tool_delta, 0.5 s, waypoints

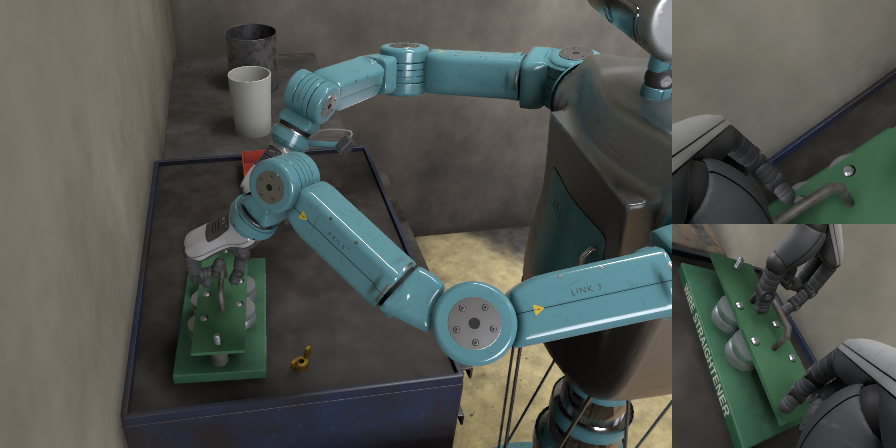R -107 608 863, 0 100 0, -77 0 -63, 35, tips 15 12 124, 15 81 125, 6 43 74. L -165 604 727, 0 98 21, 99 -3 12, 13, tips 15 -27 124, 15 -67 125, 6 -43 74. Base. Camera 688, 0 57 82, 100 -1 0

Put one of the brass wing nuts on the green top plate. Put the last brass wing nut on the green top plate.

R486507472500500516483t500509500i500488500m499500500 L486521466499496509505t500503500i500497500m500500501 B500500500
